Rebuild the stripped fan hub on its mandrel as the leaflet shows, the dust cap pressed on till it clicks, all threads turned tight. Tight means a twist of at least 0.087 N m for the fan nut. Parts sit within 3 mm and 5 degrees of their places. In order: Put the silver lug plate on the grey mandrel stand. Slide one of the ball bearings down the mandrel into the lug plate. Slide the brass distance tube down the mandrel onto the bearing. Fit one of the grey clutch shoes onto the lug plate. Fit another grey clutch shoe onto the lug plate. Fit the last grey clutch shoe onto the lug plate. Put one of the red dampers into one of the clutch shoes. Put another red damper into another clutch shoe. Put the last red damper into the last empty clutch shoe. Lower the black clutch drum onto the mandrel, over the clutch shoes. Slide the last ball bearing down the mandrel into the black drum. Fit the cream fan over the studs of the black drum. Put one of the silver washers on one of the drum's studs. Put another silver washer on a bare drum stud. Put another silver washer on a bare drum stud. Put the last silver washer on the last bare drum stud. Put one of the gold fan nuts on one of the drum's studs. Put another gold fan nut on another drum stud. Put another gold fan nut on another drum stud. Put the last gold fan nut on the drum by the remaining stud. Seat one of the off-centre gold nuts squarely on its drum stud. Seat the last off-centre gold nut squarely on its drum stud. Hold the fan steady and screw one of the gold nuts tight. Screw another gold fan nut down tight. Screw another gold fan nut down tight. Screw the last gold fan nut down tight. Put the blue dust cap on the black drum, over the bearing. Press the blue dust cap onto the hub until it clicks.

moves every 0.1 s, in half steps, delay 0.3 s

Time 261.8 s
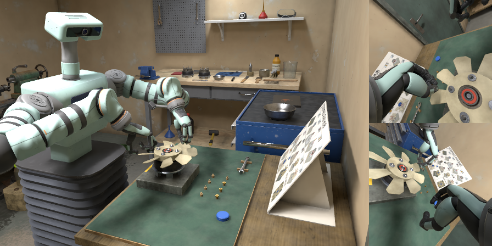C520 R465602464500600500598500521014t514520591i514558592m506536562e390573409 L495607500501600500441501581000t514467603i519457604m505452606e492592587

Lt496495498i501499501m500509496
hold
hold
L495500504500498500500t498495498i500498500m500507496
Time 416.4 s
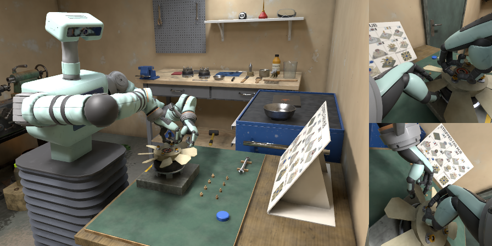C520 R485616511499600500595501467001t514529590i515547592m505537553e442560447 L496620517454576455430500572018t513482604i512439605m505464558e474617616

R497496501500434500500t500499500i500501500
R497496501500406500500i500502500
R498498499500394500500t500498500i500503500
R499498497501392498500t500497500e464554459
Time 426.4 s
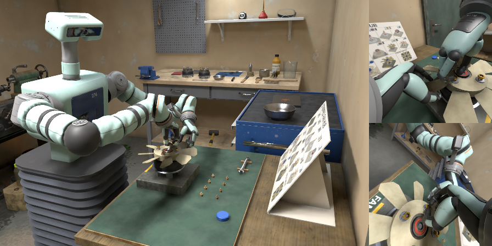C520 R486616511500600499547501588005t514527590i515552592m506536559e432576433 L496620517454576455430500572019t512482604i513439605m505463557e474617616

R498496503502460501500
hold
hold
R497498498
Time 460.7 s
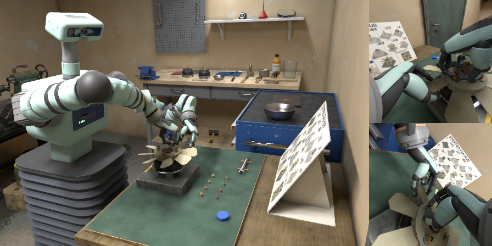C520 R485617511499600501597501477000t515530590i515548592m505537553e440544450 L496620517454576455430500572020t513483605i512438606m505464562e474618616

R496498500500498500500t500504498i501495497
R497496498500486500500t500502499i500498499
R498496499500468500500t500499500i500501500
R498498499500438500500
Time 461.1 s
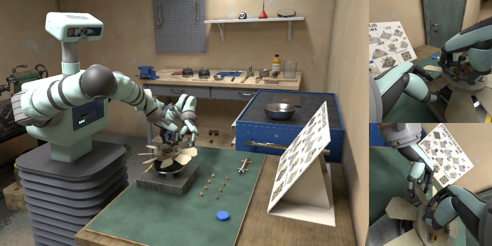C520 R485616511500600500594500467000t515530590i515548592m505537553e440542453 L496620517454576455430500572020t513483605i512438606m505464562e474618616

R498498499500410500500t500498500i500503500e467544424
R498498496500398500500t500497500i500503500
R497498498502394501500t500498500
R498498499502396501500t500499500
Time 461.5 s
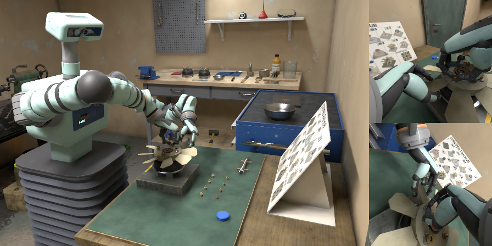C520 R485616511499600500600501494001t515529590i515549592m505537553e438547446 L496620517454576455430500572020t513484605i512438606m505464562e474618616

R502496501503398499500
R501496503503398499500
R499496502503396499500
R499498502502394501500i500501500m500499504
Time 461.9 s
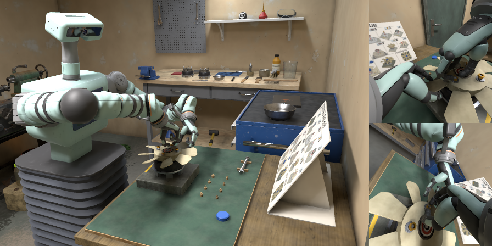C520 R485617511499600498575502566005t515527590i515552592m505537553e432554434 L496620517454576455430500572020t513484605i512438606m505464562e474617616

R498498503502398501500
R498498503502430501500
R496498502502472501500
Rm500500503
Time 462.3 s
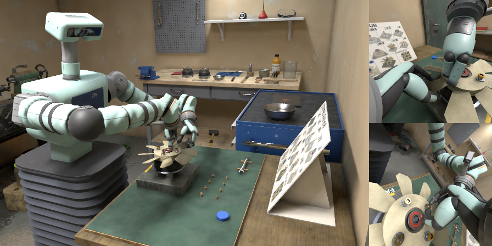C520 R486616511500600499505501600005t515527590i515552592m505537554e436567437 L496620517454576455430500572020t513484605i512438606m505464562e474617616

Ri500499499m500500504
Rt500501500i500498499m500500505
Rt500504501i500495500
Rt500504500
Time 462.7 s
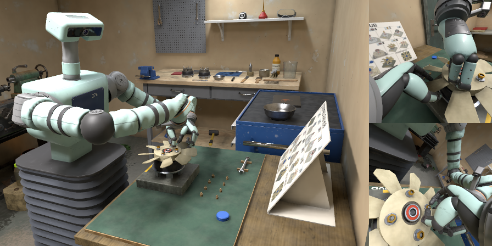C520 R486617512500600501474500596005t515527590i515553592m505536557e439571442 L496620517454576455430500572020t513484605i512438606m505464562e474617616

Ri500495500
Rt500503500i500501500
Rt499498500i500499499
Rt500500499i501496498
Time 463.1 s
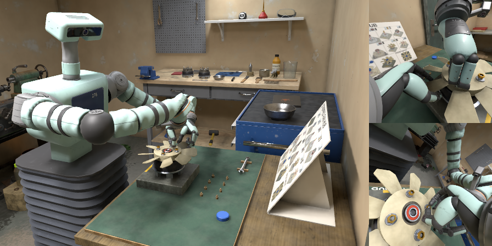C520 R486617512500600500474500597001t515530591i515550592m505536562e439571442 L496620517454576455430500572020t513484605i512438606m505464562e474617616

Rt500501498i501494497m500500498
Rt500503498m500500497
R498498499498504499500i501494498
R497496498498512499500t500504498i501494497m500500497
R498496496500540500500i501493497m500500497
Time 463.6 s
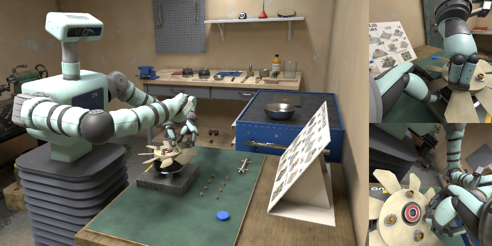C520 R486617512500600500474500597000t515530590i515549592m505536561e439571442 L496620517454576455430500572020t513484605i512438606m505464562e474618616

R499498497500574500500t501505498
R498498496500588500500m500500497
R498498496501590498500e473442472
R498498496501592498500m500500498
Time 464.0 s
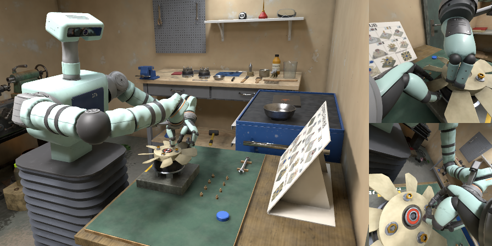C520 R486617512500600499497501600000t515530590i515549592m505536557e438569440 L496620517454576455430500572020t513484605i512438606m505464562e474618616

R495498497503592499500
R495498497503592499500m500501498
R497498498501592498500
R496498500501592498500
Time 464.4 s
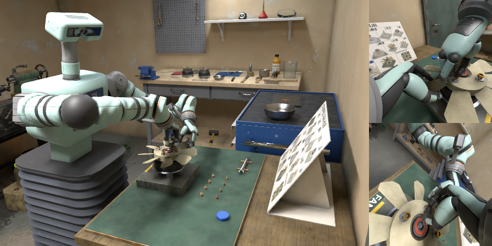C520 R486617511499600498561502579000t515530590i515549592m505536555e432557434 L496620517454576455430500572020t513483605i512438606m505464562e474618616

R496498500501592498500
R497498501501592498500
R497496501498588499500
R496496500498560499500
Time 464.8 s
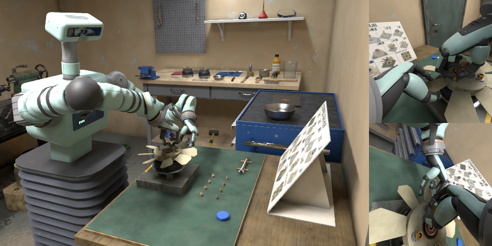C520 R485617511499600500598501520000t515530590i515549592m505537553e434548440 L496620517454576455430500572020t513484605i512438606m505464562e474618616

R497498501498524499500
hold
hold
R498498499500484500500t500505498i501495497
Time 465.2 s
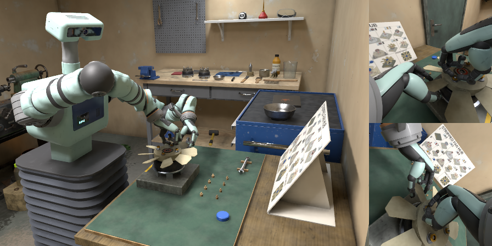C520 R485617511499600500595501468000t515530590i515548592m505537553e440540454 L496620517454576455430500572020t513484605i512438606m505464562e474617616

R498496499500464500500t500502499i500498499
R498496499500434500500t500499500i500501500
R498498499500408500500
R497498498500396500500t500498500i500502500e466544430
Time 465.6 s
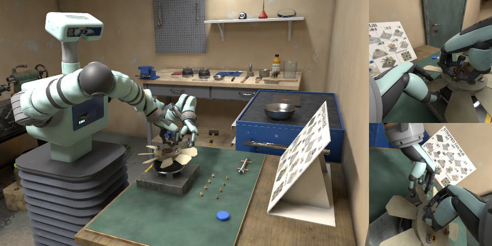C520 R485616511499600500597501476000t515530590i515548592m505537553e440541453 L496620517454576455430500572020t513484605i512438606m505464562e474618616

R497500498502394501500t500497500i500503500
R498498499503398499500t500498500
R500496500503402499500e494564475
R500496500501400498500
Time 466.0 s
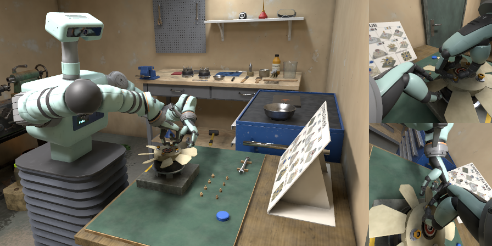C520 R485616511498600498590502544003t515528590i515550592m505537553e434549439 L496620517454576455430500572020t513484605i512439606m505464562e474617616

R500498500502396501500i500501500m500499504
R499498502502394501500
R496498502502396501500
R495498504502430501500i499500500
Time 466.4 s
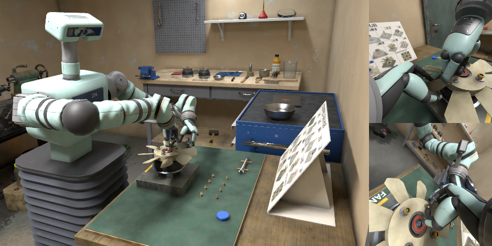C520 R486617511500600498534502594005t515527590i515552592m505537553e432561434 L496620517454576455430500572020t513484605i512439606m505464562e474617616

R496498502502472501500
Rm500500502
Rm500500504
Rt500501500i501498499m500500505
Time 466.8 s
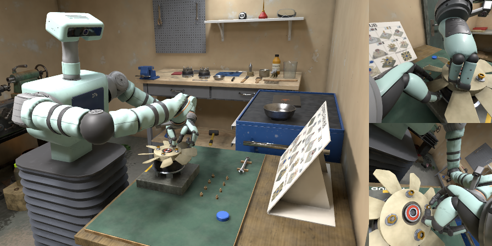C520 R486617512500600500473500596005t515527590i515553592m505536557e439570442 L496620517454576455430500572020t513484605i512439606m505464562e474617616

Rt500504500i501495499
Ri501495500
Ri500497500
Rt500502500i500501500
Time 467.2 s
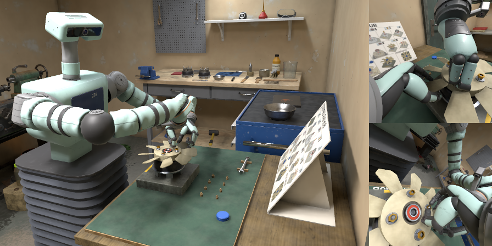C520 R485617511500600500472500596004t515527590i515552592m505536561e439571443 L496620517454576455430500572020t513484605i512439606m505464562e474617616

Rt500502500
Rt500503500
Rt500501500
Rt500500499i500497499
Rt500502499i500495498m500500498
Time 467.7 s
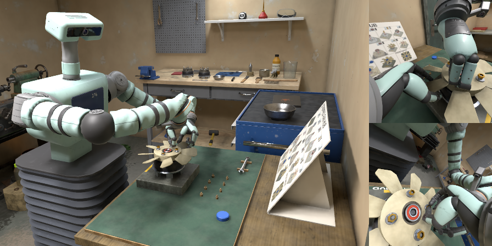C520 R485617511500600500472500596000t515531590i515551592m505536562e439571443 L496620517454576455430500572020t513484605i512439606m505464562e474617616

Rm500500497
R498498499500504500500t500503499i501495498
R498498499500512500500t500504498m500500497
R498498499498542499500i501494497m500500497
R498498499498574499500t500505498i501493497
